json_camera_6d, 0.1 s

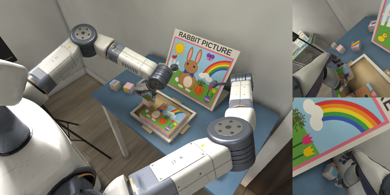R 441 -25 863, 40 58 71, 30 -82 50, 54, tips 15 12 124, 24 81 126, 6 82 126, -10 40 66, -21 39 59. L 11 -5 883, 9 67 74, 69 49 -53, 40, tips 15 -19 124, 24 -74 125, 7 -74 125, -11 -42 56, -22 -42 50. Base. Camera 1588, -10 -67 -73
{"right": {"position": [0.441, -0.025, 0.863], "rotation": [-0.867, -0.014, 0.499, 0.298, -0.816, 0.495], "gripper": 0.054, "thumb": [0.015, 0.012, 0.124], "index": [0.024, 0.081, 0.126], "middle": [0.006, 0.082, 0.126], "ring": [-0.010, 0.040, 0.066], "little": [-0.021, 0.039, 0.059]}, "left": {"position": [0.011, -0.005, 0.883], "rotation": [0.720, -0.558, 0.413, 0.688, 0.493, -0.533], "gripper": 0.040, "thumb": [0.015, -0.019, 0.124], "index": [0.024, -0.074, 0.125], "middle": [0.007, -0.074, 0.125], "ring": [-0.011, -0.042, 0.056], "little": [-0.022, -0.042, 0.050]}, "base": [0.000, 0.000, 0.000]}

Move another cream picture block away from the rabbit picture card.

{"right": {"position": [0.442, -0.026, 0.871], "rotation": [-0.865, -0.006, 0.501, 0.291, -0.821, 0.492], "gripper": 0.055, "thumb": [0.015, 0.012, 0.125], "index": [0.024, 0.081, 0.126], "middle": [0.006, 0.082, 0.126], "ring": [-0.010, 0.040, 0.066], "little": [-0.021, 0.039, 0.059]}, "left": {"position": [0.014, 0.010, 0.894], "rotation": [0.692, -0.572, 0.440, 0.716, 0.467, -0.519], "gripper": 0.025, "thumb": [0.016, -0.038, 0.120], "index": [0.023, -0.063, 0.123], "middle": [0.006, -0.063, 0.122], "ring": [-0.010, -0.042, 0.056], "little": [-0.021, -0.041, 0.051]}, "base": [0.000, 0.000, 0.000]}
